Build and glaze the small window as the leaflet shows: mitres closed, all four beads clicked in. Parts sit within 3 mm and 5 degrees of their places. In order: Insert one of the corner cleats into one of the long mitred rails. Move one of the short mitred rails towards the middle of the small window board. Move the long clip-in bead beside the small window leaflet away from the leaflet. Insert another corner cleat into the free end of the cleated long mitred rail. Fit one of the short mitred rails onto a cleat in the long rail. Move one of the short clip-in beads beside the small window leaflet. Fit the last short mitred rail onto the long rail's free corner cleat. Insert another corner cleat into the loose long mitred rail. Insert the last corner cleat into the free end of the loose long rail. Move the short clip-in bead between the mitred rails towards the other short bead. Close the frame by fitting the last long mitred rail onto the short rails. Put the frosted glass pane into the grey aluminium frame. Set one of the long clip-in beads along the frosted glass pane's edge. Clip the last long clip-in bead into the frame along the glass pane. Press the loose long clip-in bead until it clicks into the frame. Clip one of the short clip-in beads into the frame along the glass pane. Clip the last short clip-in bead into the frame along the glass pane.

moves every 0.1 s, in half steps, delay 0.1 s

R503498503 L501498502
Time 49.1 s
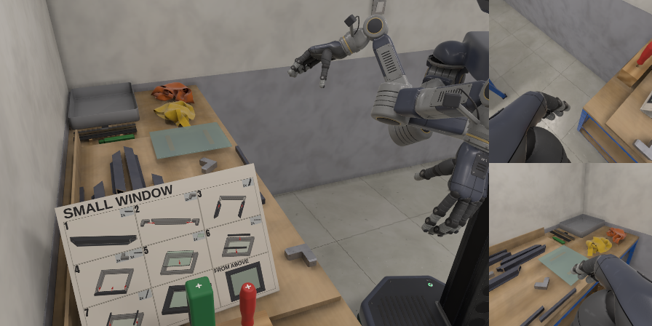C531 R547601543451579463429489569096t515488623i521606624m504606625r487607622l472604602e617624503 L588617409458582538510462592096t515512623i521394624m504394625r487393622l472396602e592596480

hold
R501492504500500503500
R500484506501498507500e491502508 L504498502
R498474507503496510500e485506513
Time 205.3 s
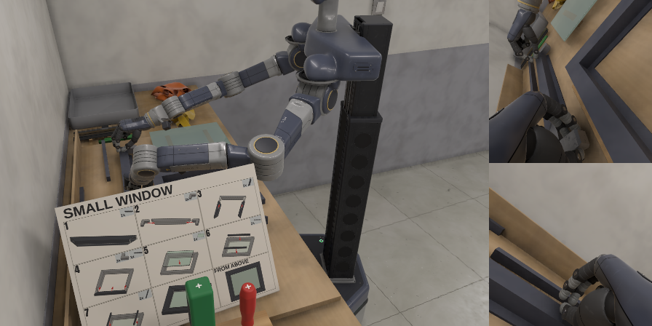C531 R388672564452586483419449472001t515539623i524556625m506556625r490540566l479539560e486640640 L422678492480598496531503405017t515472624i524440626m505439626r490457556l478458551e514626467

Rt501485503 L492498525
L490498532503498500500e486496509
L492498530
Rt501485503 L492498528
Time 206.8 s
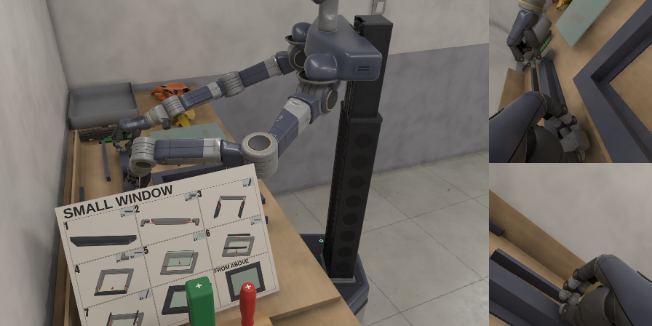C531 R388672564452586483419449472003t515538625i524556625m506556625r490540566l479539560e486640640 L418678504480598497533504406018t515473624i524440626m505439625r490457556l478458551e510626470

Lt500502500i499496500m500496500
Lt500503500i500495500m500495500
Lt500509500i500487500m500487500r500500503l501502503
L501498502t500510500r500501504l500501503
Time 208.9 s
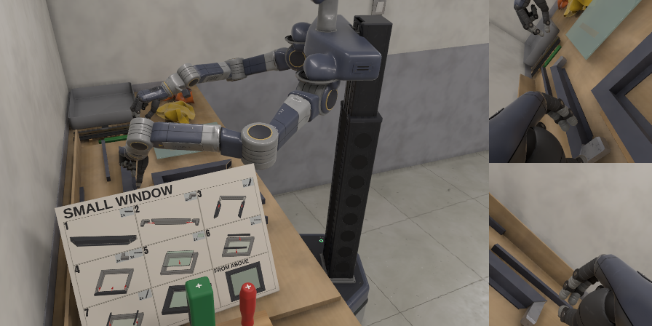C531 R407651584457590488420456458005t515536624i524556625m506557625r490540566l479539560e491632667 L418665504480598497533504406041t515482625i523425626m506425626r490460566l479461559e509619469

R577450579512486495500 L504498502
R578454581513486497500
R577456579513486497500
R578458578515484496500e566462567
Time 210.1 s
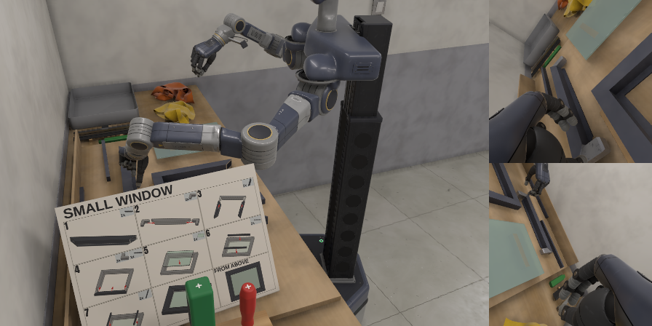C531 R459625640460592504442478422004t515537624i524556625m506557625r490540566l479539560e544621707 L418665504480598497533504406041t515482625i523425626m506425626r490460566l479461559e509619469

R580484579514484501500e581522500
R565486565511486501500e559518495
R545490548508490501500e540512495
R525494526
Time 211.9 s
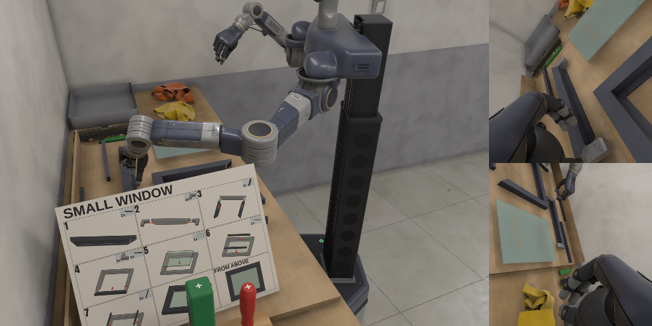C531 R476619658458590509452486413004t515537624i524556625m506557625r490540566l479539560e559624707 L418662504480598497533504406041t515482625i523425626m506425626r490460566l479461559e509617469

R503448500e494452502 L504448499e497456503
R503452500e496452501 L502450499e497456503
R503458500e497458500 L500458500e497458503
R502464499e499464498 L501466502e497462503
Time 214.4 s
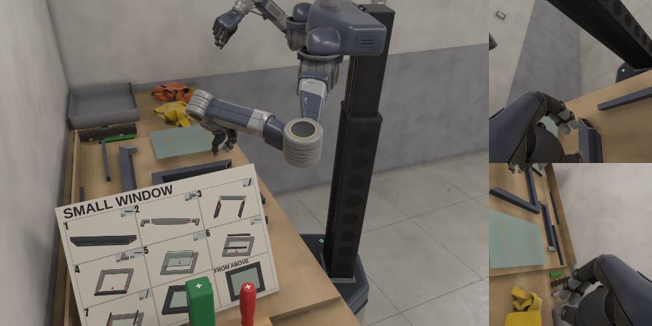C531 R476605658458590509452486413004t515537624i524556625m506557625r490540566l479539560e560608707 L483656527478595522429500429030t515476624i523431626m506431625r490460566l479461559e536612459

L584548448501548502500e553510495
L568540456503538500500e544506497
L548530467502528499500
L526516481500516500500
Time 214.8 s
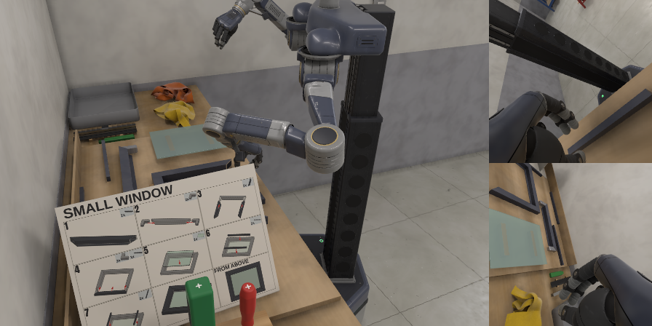C531 R476605658458590509453486413004t515537624i524556625m506557625r490540566l479539560e559608707 L502666518485594531409499458030t515476624i523431626m506431625r490460566l479461559e549615458

hold
L503500500
hold
hold
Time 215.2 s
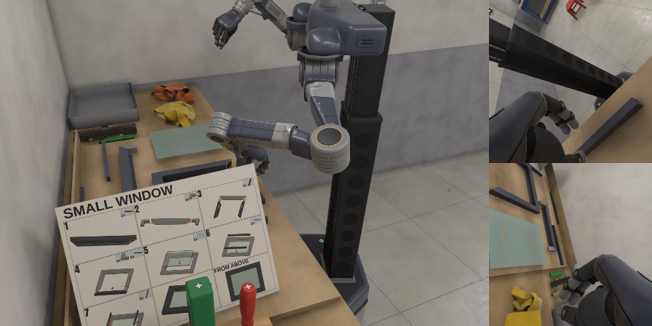C531 R476605658458590509452486413004t515537624i524556625m506557625r490540566l479539560e559608707 L505668516487594532407499464030t515476624i523431626m506431625r490460566l479461559e551615458

hold
L502500499
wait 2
L501524502
L500546503499498498500
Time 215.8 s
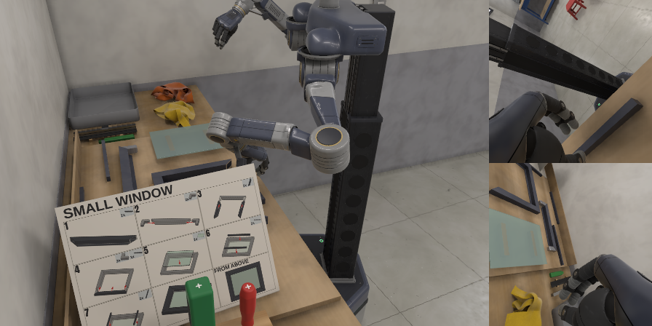C531 R476605658458590509452486413004t515537624i524556625m506557625r490540566l479539560e559608707 L505669516487594532407499464030t515476624i523431626m506431625r490460566l479461559e551615458

L501550502
L503544500500500500500
L503526500
hold
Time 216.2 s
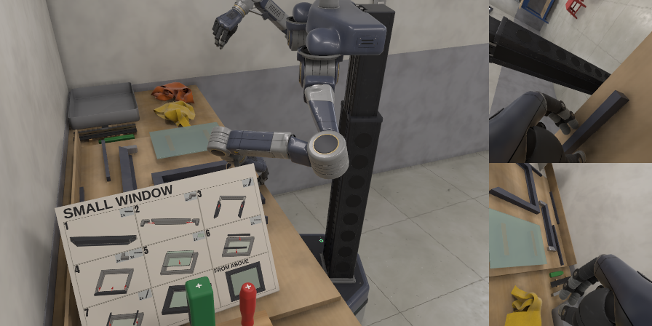C531 R476605658458590509452486413004t515537624i524556625m506557625r490540566l479539560e559608707 L505679516488594532407501464029t515476624i523432626m506431625r490460566l479461559e551620460

Li501499500
hold
Lt500496500i501504500m500505500
Lt500495500
Lt500495500i500505500m500506500
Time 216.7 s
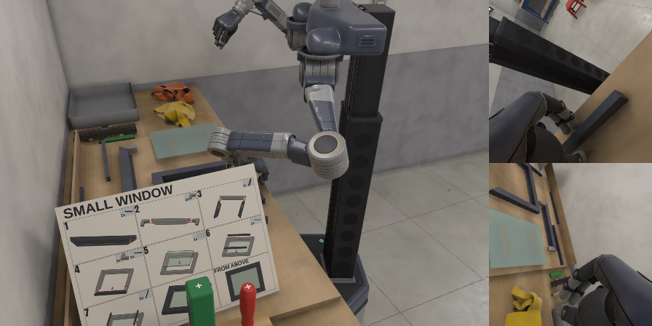C531 R476605658458590509452486413004t515537624i524556625m506557625r490540566l479539560e559608707 L505679516488594532407501464028t515475624i524432625m506432626r490460566l479461559e551621460

Lt500496500i500506500m500506500
Lt500496500i500506500m500506500
Lt500496500i500507500m500506500
Lt500496500i500508499m500506500
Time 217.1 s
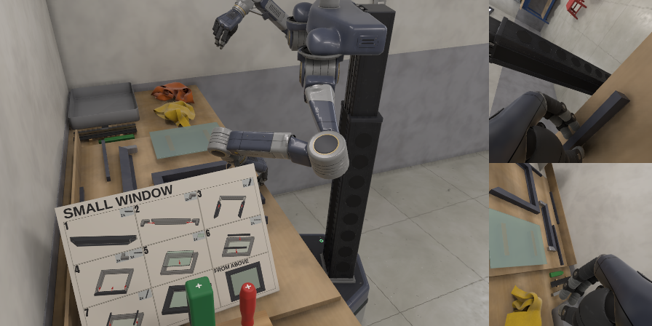C531 R476605658458590509452486413004t515537624i524556625m506557625r490540566l479539560e559608707 L505679516489594532407501464017t515469624i524435626m506440626r490460566l479461559e550621460

Lt500496500i500509499m500506500
Lt500501500i500508499m500501499
Lt500501500i500506500
Lt500495499i499502499m500504498
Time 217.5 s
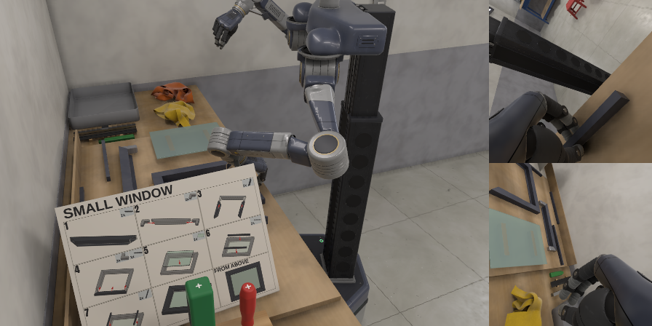C531 R476605658458590509452486413004t515537624i524556625m506557625r490540566l479539560e559608707 L505679516488594532407501464009t515467625i524443626m507444626r490460566l479461559e550621460

Lt501486496i499504498m499508497r500500498l500500499
L497500497t502479493i498507496m499510496r500500497l500500497
L499476498t503478492i498509496m499511495e498484494
L500450500501498502500t502482494i498508497m500510496r500500497e499474490
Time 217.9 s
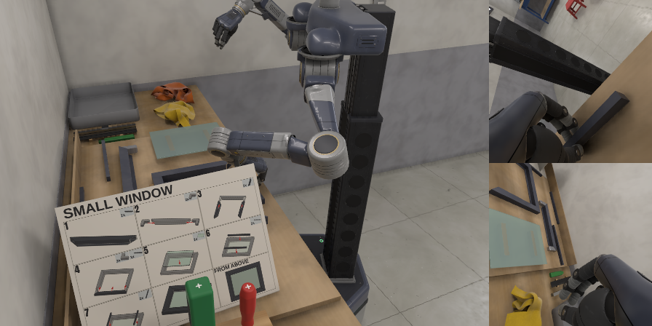C531 R476605658458590509452486413004t515537624i524556625m506557625r490540566l479539560e559608707 L505679516488594531407500463007t515466624i524444625m506445625r490460565l479461558e550621460

L491436502501484502500t501485496i499507498m500508497r500500497l501499498
L477438506500466500500t501485495l501499498
L461456509500448500500t501483494m498509495r500500497l501499498
L449472514500436500500t501481493i498508496m498511494l500500498e518504500
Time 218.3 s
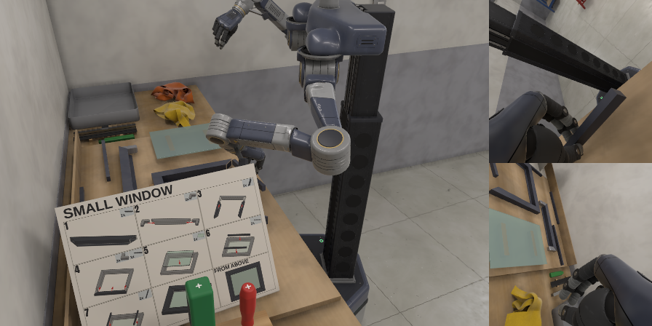C531 R476605658458590509452486413004t515537624i524556625m506557625r490540566l479539560e559608707 L500666517482594528415500447006t515466625i524444626m507445626r490460561l479460555e552617458

L443478513500428500500t501483494i498508497m499510495r500499497l500500498e520504502
L442478512501426502500t501481493m500510495l500500498e518504503
L441480510501428502500t501479493i498509497m500511495r500499498l500499498
L437482503500428503500r499499498
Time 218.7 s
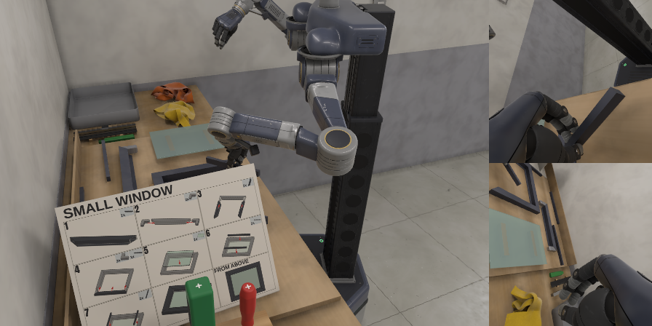C531 R476605658458590509452486413004t515537624i524556625m506557625r490540566l479539560e559608707 L487661519470594515455500411006t515466624i524444625m507445626r490459558l479459553e556618458

L431488495500426503500e503498500
L426490486500426503500t501480492m498512494r499499499l500499499
L421494477498428501500
L416498471500428503500
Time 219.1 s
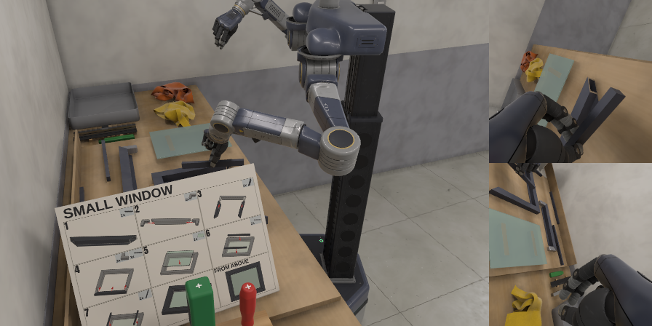C531 R476605658458590509452486413004t515537624i524556625m506557625r490540566l479539560e559608707 L473658517467594499502500400006t515466625i523444626m507445626r490458556l478458551e556617458

L415500467500426503500
L415500464500426503500e455486499
L417502457498428501500e444486502
L419506450498428501500e444500508
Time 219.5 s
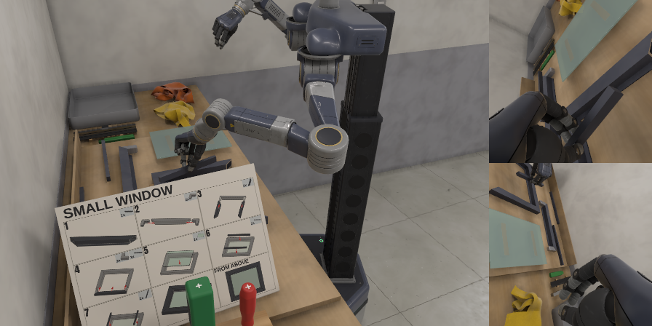C531 R476605658458590509452486413004t515537624i524556625m506557625r490540566l479539560e559608707 L454658509473594481555500417006t515466624i523444626m505445626r490458556l478458551e548615458

L423510439498426504500e446512514
L429514431497426503500e444516518
L433516423498426501500e441516523
L435518416498426501500e439516527
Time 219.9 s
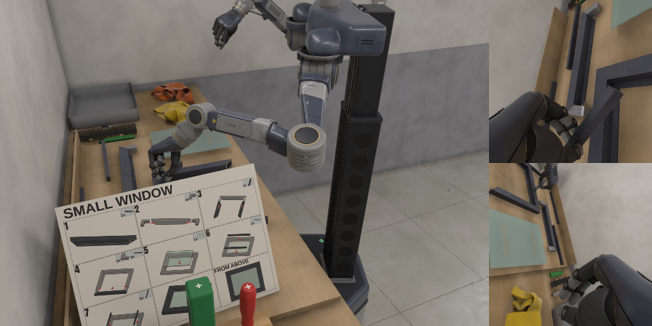C531 R476605658458590509452486413004t515537624i524556625m506557625r490540566l479539560e560608707 L436661493489594469594499465006t515466624i523444626m505445626r490458556l478458551e532617461

L437522412496426501500e432508531
L438524416496430501500t500480493r500499500e427502535
L449534430497442500500e437506537
L465548449497458500500e451512535
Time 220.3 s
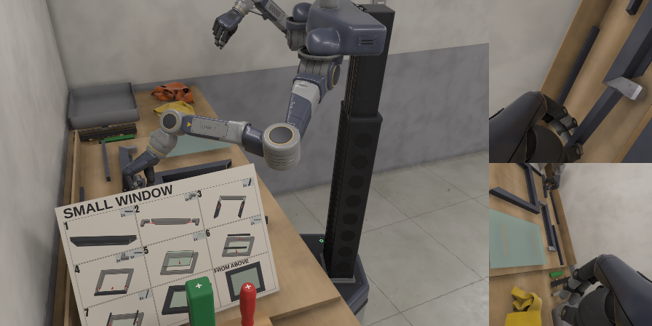C531 R476605658458590509452486413004t515537624i524556625m506557625r490540566l479539560e560608707 L424666477505594467599499513006t515466624i523444626m505445626r490458556l478458551e521618466

L484552472496476501500e475518526
L497546490e490518516
L502528499t499483494i499508497m500510494
Lt499486496i499506498m500509495r500500499
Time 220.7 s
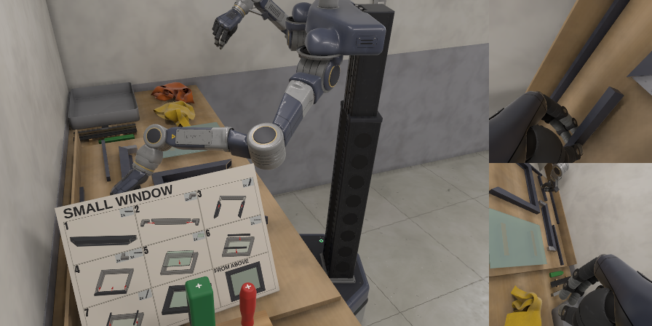C531 R476605658458590509452486413004t515537624i524556625m506557625r490540566l479539560e560608707 L420677470512594468594499533006t515466624i523444626m505445626r490457556l478458551e514622472

L503500500
Li499506498
Lt499485495
L503500500502504499500
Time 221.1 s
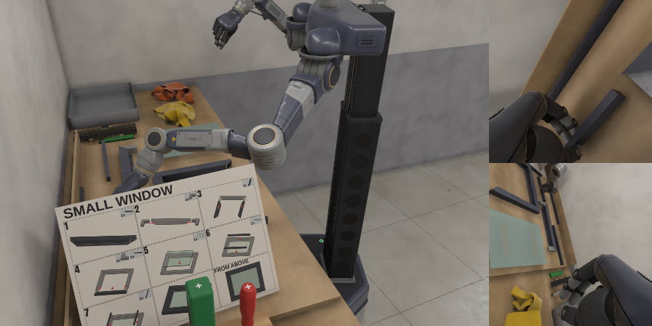C531 R476605658458590509452486413004t515537624i524556625m506557625r490540566l479539560e560608707 L420678470512594467595500533007t515467625i523444625m505446625r490457556l478458551e514622472

L501504502500508497500
L500504500500508497500
L500504503500506497500
L501502502500504497500
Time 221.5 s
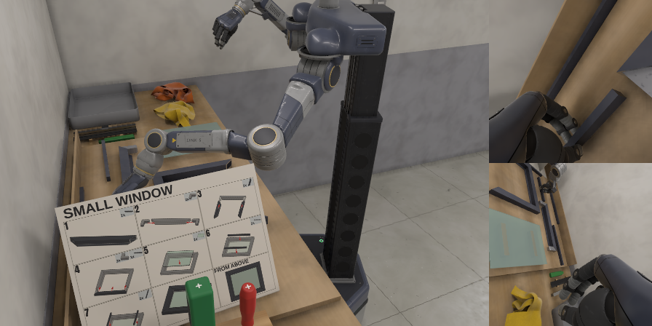C531 R476605658458590509452486413004t515537624i524556625m506557625r490540566l479539560e560608707 L419678470512594467596498528006t514467625i523444625m505445625r490457556l478458551e514622472

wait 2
Lt500489497i499504499m500507497
Lt500496499i500501500m500502499
Lt500501500i500499500m500499500
Lt500502500i500498500m500498500
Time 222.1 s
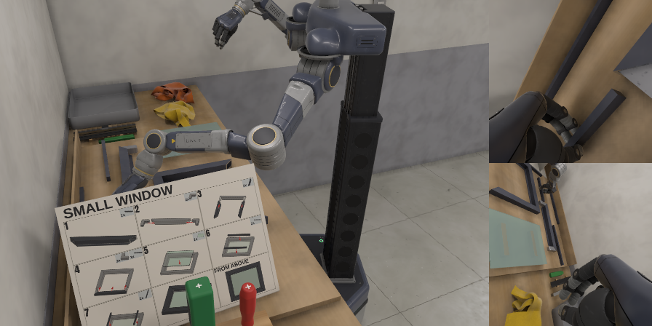C531 R476605658458590509452486413004t515537624i524556625m506557625r490540566l479539560e560608707 L419679470512594467596497527007t515467625i523444626m506445626r490457556l478458551e514622472

Lt500503500i500497500m500497500
Lt500504500i500496500m500496500
Lt500509500i500489500m500488500r500502504l500502503
Lt500506500r500501503l500501503
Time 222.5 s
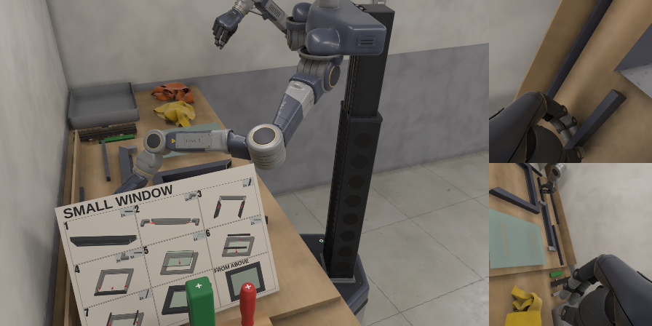C531 R476605658458590509452486413004t515537624i524556625m506557625r490540566l479539560e560608707 L419679470512594467596497527014t514470625i523441626m506442626r490457556l478458551e514622472

Li500492500r500502507l501502506
Li500495500m501497500r500501504l500501503
Ll501502504
Lr500500502l501501503
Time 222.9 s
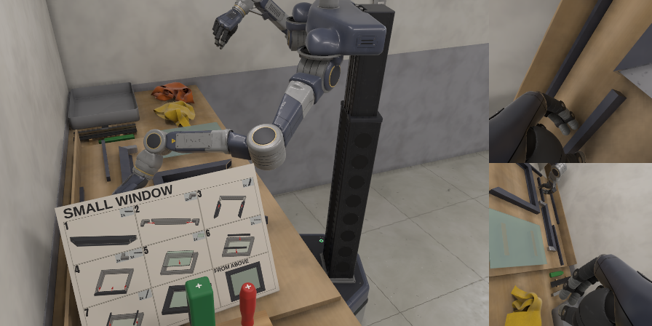C531 R476605658458590509452486413004t515537624i524556625m506557625r490540566l479539560e560608707 L419679470512594467596497527030t514476625i523430626m506431626r490460562l478460556e514622472

Li501499499r500500502
Lr500500502
Li500501500r500500502l500500501
Lr500500502
hold
L503494500t501503499i500497500m500496499
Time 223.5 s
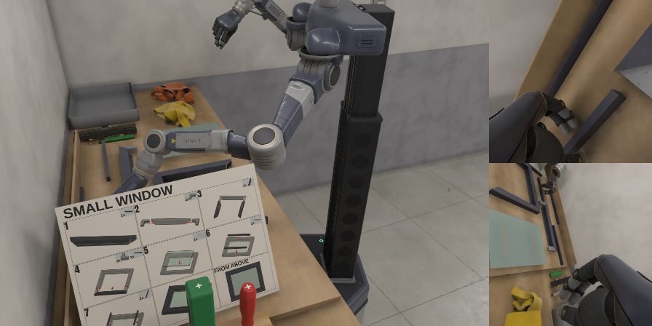C531 R476605658458590509452486413004t515537624i524556625m506557625r490540566l479539560e560608707 L419679470512594467596497527031t514476625i524430625m506431626r490460566l479461559e514622472

L503472500t501504499i500495500m500495499
L501448502i500496500
L497434518m500498500
L491432542497500500500e473466505
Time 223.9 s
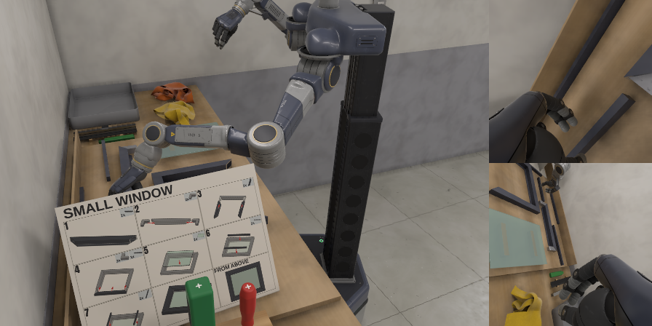C531 R476605657458590509452486413004t515537624i524556625m506557625r490540566l479539560e560608707 L419671470512594467596497527039t515480624i524426625m507426625r490460566l479461559e514620471

L481444571496498501500e451466523
L473462593494498500500e441476542
L470476604494498500500e433482557
L471484605494498500500
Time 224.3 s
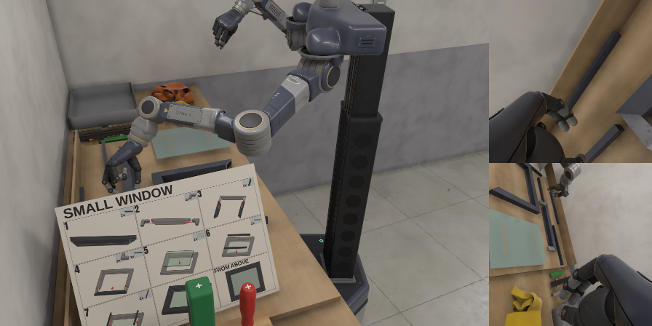C531 R476605658458590509452486413004t515537624i524556625m506557625r490540566l479539560e560608707 L414661487513592464596498528039t515480624i524426625m507426625r490460566l479461559e505613475

L471492605494498500500
L471498605494498500500
L471508605494498500500e446494592
L472518604493498501500e453490597
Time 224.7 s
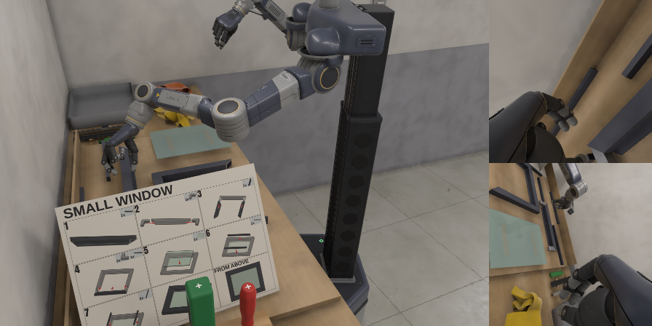C531 R476605658458590509452486413004t515537624i524556625m506557625r490540566l479539560e560608707 L405660514514590460595498530039t515480624i524426625m507426625r490460566l479461559e488611496

L473524601493498501500
L473526596
L480524576496500501500
L487518553
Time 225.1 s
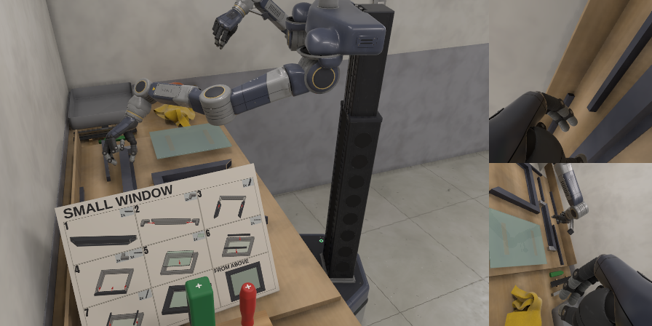C531 R476605658458590509452486413004t515537624i524556625m506557625r490540566l479539560e560608707 L400665532515589457595499531039t515480624i524426625m507426625r490460566l479461559e482610514

L493508526
hold
hold
L503500497500500500500
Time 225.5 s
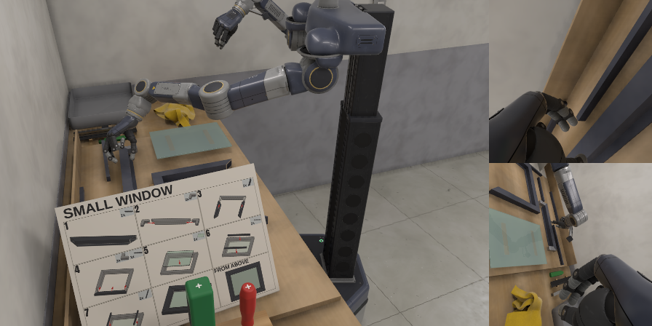C531 R476605658458590509452486413004t515537624i524556625m506557625r490540566l479539560e560608707 L398667538515588455595500531039t515480624i524426625m507426625r490460566l479461559e481611524

hold
hold
L503522497
L503544495
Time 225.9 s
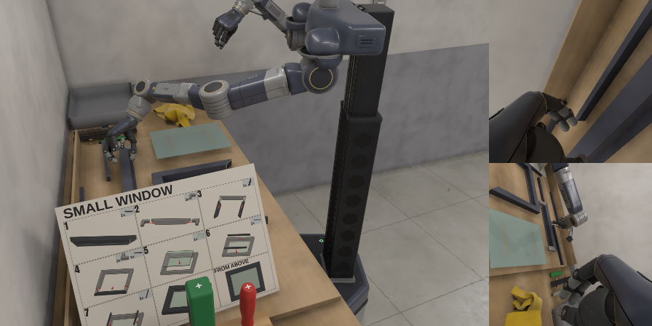C531 R476605658458590509452486413004t515537624i524556625m506557625r490540566l479539560e560608707 L398668538515588455595500531039t515480624i524426625m507426625r490460566l479461559e481611524

L503550495
L503542497
L503526500
hold
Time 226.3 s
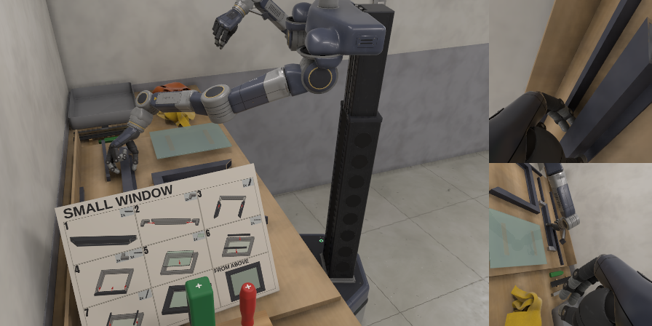C531 R476605658458590509452486413004t515537624i524556625m506557625r490540566l479539560e560608707 L398678538515588455595500531039t515480624i524426625m507426625r490460566l479461559e482615528

hold
hold
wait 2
L503498495
hold
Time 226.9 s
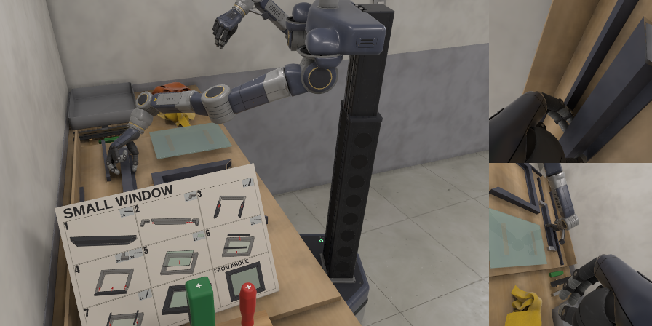C531 R476605658458590509452486413004t515537624i524556625m506557625r490540566l479539560e560608707 L398678538515588455595500531039t515480624i524426625m507426625r490460566l479461559e482615528

hold
hold
Lt500496500i500505500m500504500
hold
Li500505500m500504500
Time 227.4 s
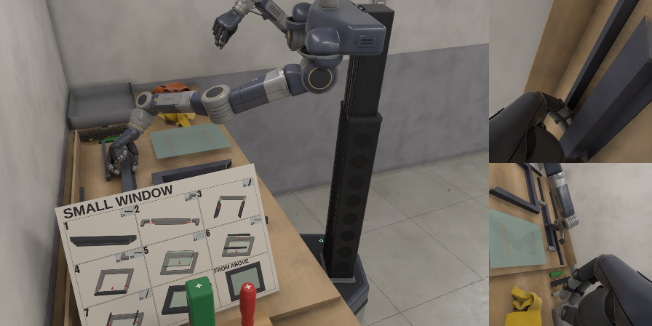C531 R476605658458590509452486413004t515537624i524556625m506557625r490540566l479539560e560608707 L398678537515588455595500531038t515480624i524427625m507427625r490460566l479461559e482615527

Lt500497500i500505500m500504500
Lt500497500i500505500m500504500
Li500505500m500504500
Lt500501500i500501499m500499500
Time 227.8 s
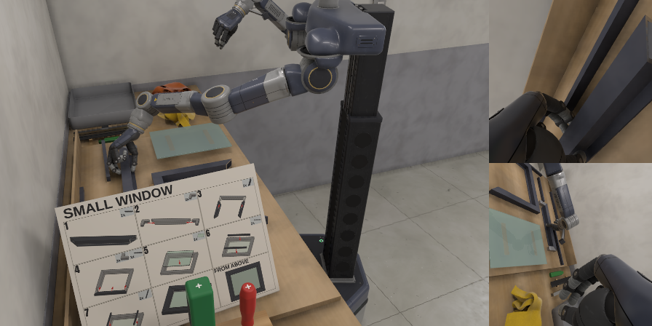C531 R476605658458590509452486413004t515537624i524556625m506557625r490540566l479539560e560608707 L398678537515588455595500531028t515476624i524433625m507432625r490460566l479461559e482615527

Lt500490498i499506498m500504498r500500499l500500499
Lt501479494i498511496m499509496r500500497l501500498
Lt502471490i498515495m499514495l501500497
Lt503473491r500500497
Li498516496r500500497l501500497
Lr500500497
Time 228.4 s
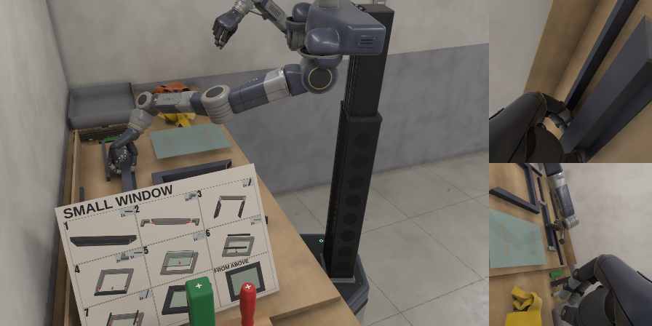C531 R476605658458590509452486413004t515537624i524556625m506557625r490540566l479539560e560608707 L398678537515588455595500531024t515473624i523434625m506434624r490460563l479461557e482615527

Lr500500497l500500498
L503484497t503473490r500500497l500500498
L503460497
L510440497501506502500r500499498l500499498e494476461
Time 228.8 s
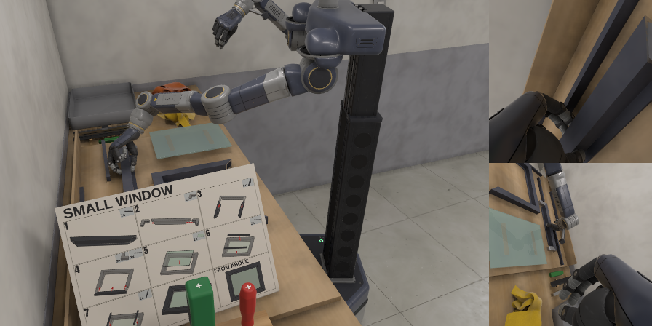C531 R476605658458590509452486413004t515537624i524556625m506557625r490540566l479539560e560608707 L398677537515588455595500531024t516474624i523434626m506434625r490460559l479461554e482614526

L526430497501518502500e499478428
L544442490500530500500e511488404
L558464485500540500500t501473490r500499499l500499499
L568480485499544498500
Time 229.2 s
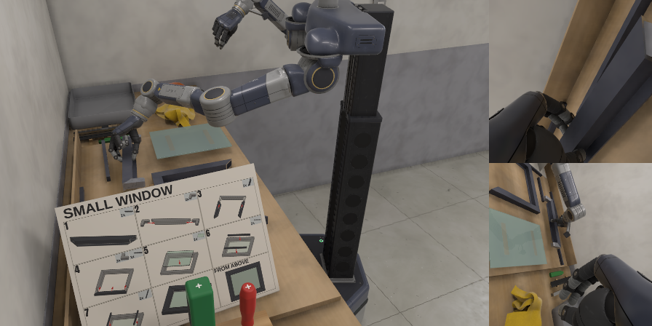C531 R476605658458590508453486413004t515537624i524556625m506557625r490540566l479539560e560608707 L403665537508588454598501518024t516473624i523434626m506434625r490459558l479460552e483611511

L575482484499552498500
L587480482502562499500r499499499l500499499e568506385
L595480480502568499500e584498383
L598480480502570499500e595490392
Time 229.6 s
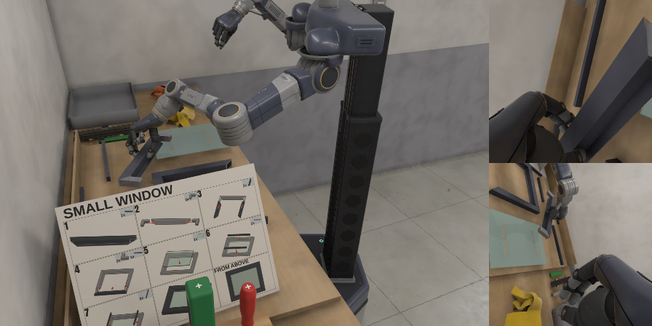C531 R476605658458590508453486413004t515537624i524556625m506557625r490540566l479539560e560608707 L418661533489588454598501478024t516473624i523434626m506434625r490458557l478459551e495614486

L597482479500568497500e602484404
L597484479499568498500e608472414
L595488480500570500500e613454423
L595492480502570499500e609432437
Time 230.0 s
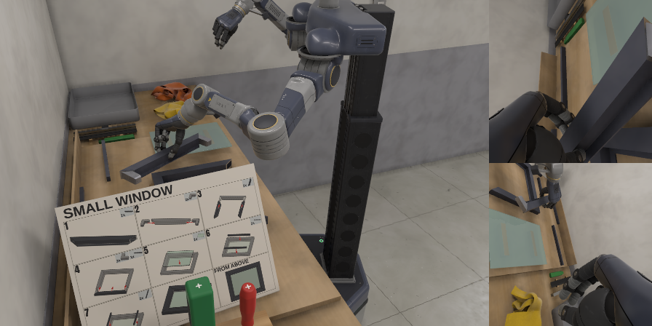C531 R476605658458590509453486413004t515537624i524556625m506557625r490540566l479539560e560608707 L439658529468588465574500432024t516473624i523434626m506434625r490458556l478459551e518610465

L588494481502564499500t500473490r500499499
L574496482502556499500
L566496482502550499500
L567496480502552499500e576524491
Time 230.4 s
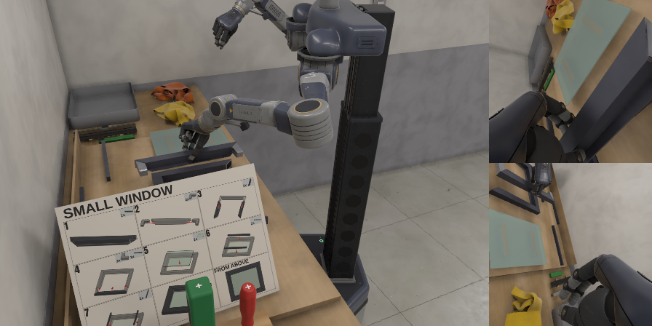C531 R476605658458590509452486413004t515537624i524556625m506557625r490540566l479539560e559608707 L459657526455588486529499404024t515473624i523434626m506434625r490457556l478459551e544595455

L574498482502556499500
L578500481503562500500
L584504479501566502500e553536508
L587506479501568502500e539518506
